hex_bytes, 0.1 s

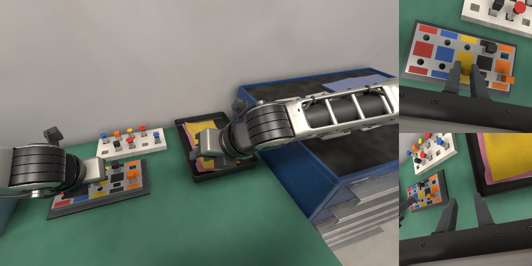R 3 335 311, -50 76 42, 87 42 26, 29. L -273 391 285, -16 84 52, 96 0 29, 17. Base. Head -20 40. Camera 465, 0 64 77, 100 0 0

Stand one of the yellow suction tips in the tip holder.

800800800800800800BC57F37FC80B800800800FFF800800800800800
